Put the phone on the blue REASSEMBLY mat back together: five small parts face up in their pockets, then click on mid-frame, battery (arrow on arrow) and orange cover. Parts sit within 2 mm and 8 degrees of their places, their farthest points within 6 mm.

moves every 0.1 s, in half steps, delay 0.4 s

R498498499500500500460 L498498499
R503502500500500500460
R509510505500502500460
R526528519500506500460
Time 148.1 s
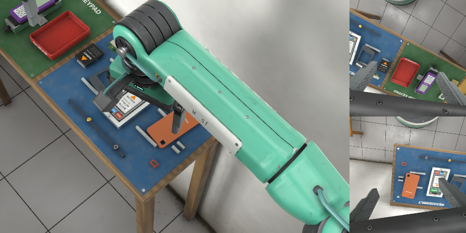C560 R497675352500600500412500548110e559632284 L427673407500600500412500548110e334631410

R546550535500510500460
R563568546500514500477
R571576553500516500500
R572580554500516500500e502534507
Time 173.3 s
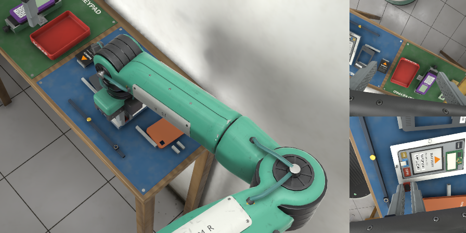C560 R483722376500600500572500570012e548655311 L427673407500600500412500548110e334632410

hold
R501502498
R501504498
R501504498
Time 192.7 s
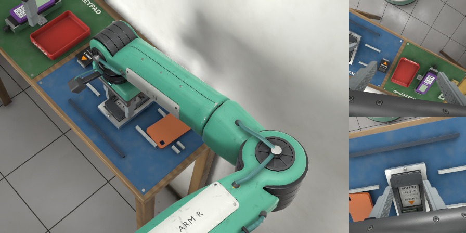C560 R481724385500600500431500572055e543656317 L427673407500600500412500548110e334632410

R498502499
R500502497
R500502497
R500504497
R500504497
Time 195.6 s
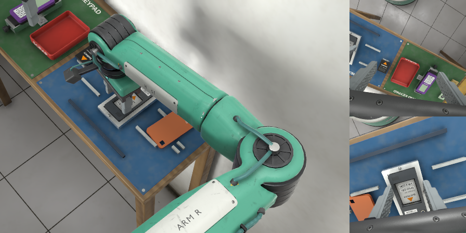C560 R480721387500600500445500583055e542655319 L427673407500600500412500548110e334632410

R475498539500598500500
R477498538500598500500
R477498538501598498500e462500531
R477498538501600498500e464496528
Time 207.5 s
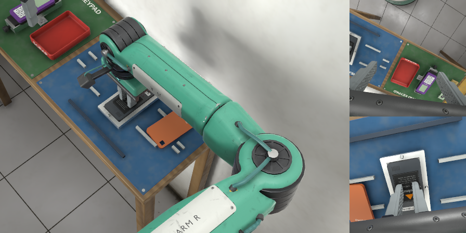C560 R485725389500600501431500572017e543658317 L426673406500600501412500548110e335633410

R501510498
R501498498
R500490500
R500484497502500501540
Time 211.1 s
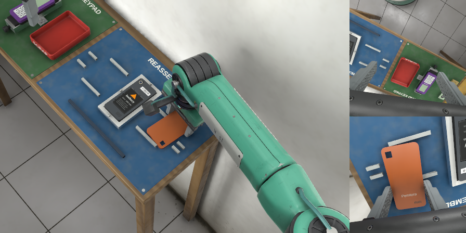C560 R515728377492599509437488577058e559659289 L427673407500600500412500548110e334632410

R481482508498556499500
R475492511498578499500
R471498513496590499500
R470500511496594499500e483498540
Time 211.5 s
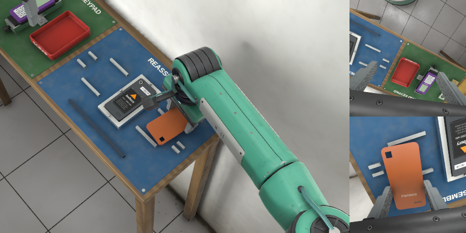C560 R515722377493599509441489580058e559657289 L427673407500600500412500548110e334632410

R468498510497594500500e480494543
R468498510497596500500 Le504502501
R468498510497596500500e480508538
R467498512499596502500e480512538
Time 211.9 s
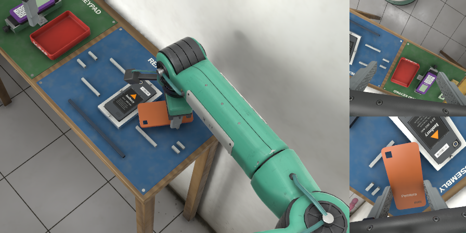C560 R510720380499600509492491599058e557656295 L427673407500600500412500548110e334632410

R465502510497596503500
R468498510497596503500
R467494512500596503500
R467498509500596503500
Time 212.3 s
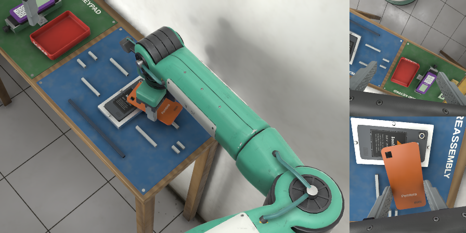C560 R503720382504600505560493580058e553655303 L427672407500600500412500548110e334631410

R467498512502596504500
R467500512502594504500
R468500510500592503500
R474504510502576501500
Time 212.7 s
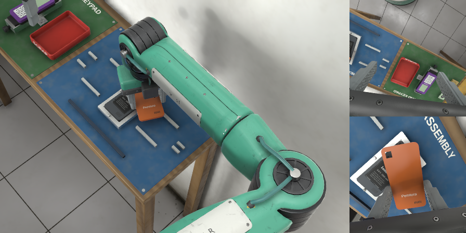C560 R496720385504600501598496518058e548657310 L427673407500600500412500548110e335633410

R482512506502550501500
R490514502502528501500
R497508500
R500504497
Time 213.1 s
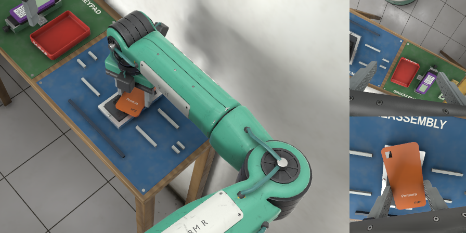C560 R488721388501600500586499448058e545660315 L427673407500600500412500548110e335633410

R500500497500500500500
hold
hold
R495500493e499494502 Le500494503
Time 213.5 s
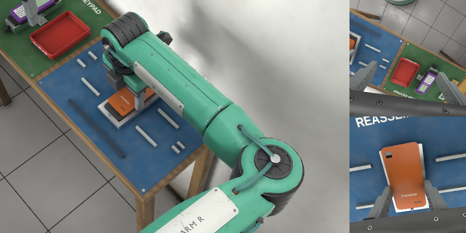C560 R486723389501600500570500428058e543662317 L427673407500600500412500548110e335633410

R489500488
R487500487503500500500
R490504490
hold
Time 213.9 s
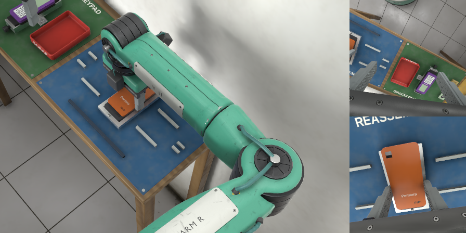C560 R486723389501600500570500428058e543662317 L427673407500600500412500548110e334633410

R500502497
R500502497
R500502497
R500502497
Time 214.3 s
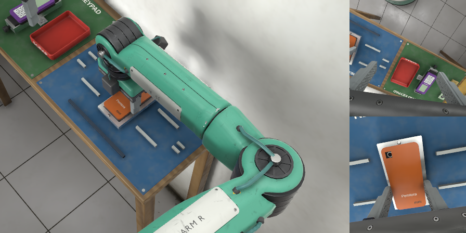C560 R484724387501600501570500428058e543661316 L427673407500600500412500548110e334632410

R500504497
R501506498
R501506498
R500510497
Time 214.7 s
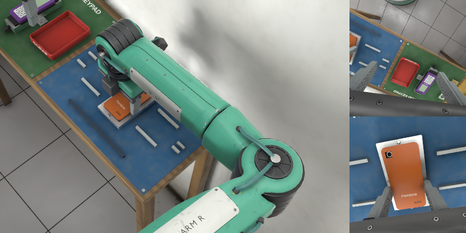C560 R483725387501600501570500428058e543662316 L427673407500600500412500548110e334632410

R500514497
R501514498
hold
hold
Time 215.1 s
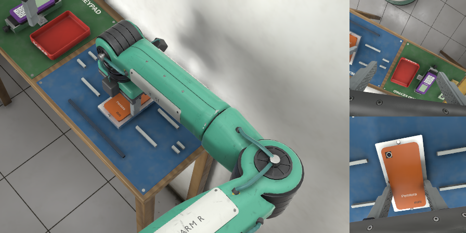C560 R484726387501600501570500428058e543662316 L427673407500600500412500548110e334632410

R501508498
R501502498
hold
R500500497500500500510
R500500497500500500507
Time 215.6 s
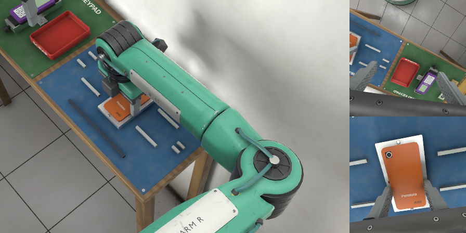C560 R483726387501600502570501428058e543662316 L427673407500600500412500548110e334632410

R500496497
R500478497
R498454496500500500540
R490428490500500500540
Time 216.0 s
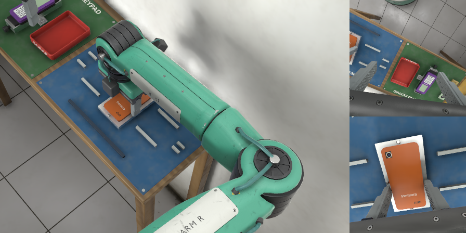C560 R484726387501600501570500428068e543662316 L427673407500600500412500548110e334632410

R478414477500500500538
R459426456
R443448440
R453472451
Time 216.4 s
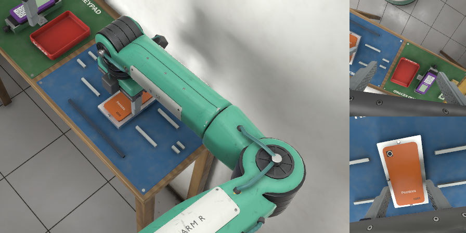C560 R484721387501600501570500428072e544660316 L427673407500600500412500548110e334632410

R470490470
R487498487
R497500495499500502500
hold
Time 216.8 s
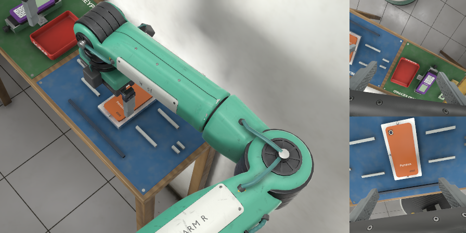C560 R475706379501600501570500428110e544653316 L427673407500600500412500548110e334632410

hold
hold
hold
hold
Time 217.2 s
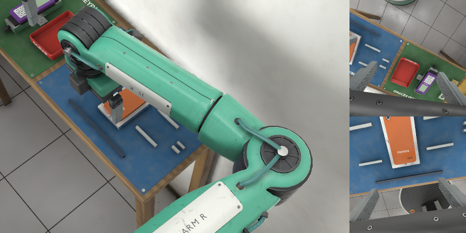C560 R471705375500600501569500428110e543653317 L427673407500600500412500548110e334632410

hold
hold
hold
hold
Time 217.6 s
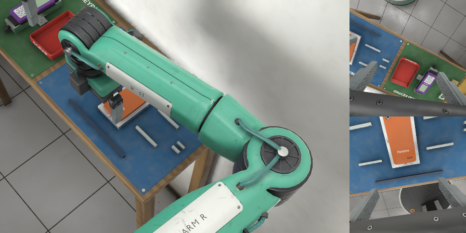C560 R471705375500600501569500428110e543653317 L427673407500600500412500548110e334632410

hold
hold
hold
hold
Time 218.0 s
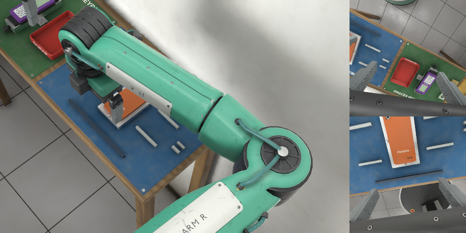C560 R471705375500600501569500428110e543653317 L427673407500600500412500548110e334632410

done
